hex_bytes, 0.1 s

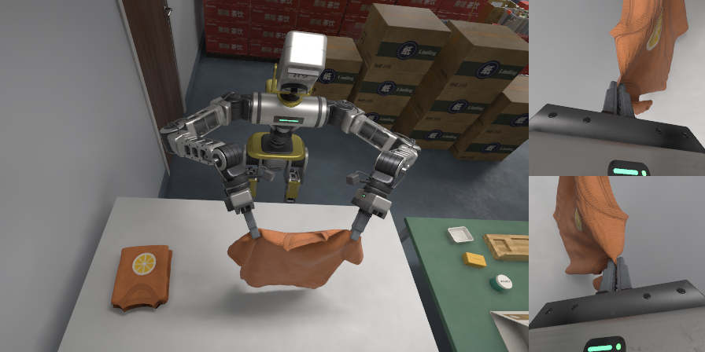R 38 644 320, 39 65 -65, 1 -71 -70, 4. L 306 646 326, -36 65 -67, -1 71 70, 3. Base. Camera 1892, 8 78 62, 100 -10 0

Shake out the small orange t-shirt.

7C384087F7E080A7ECF3A7C87C387F82B7F780AF42800800800
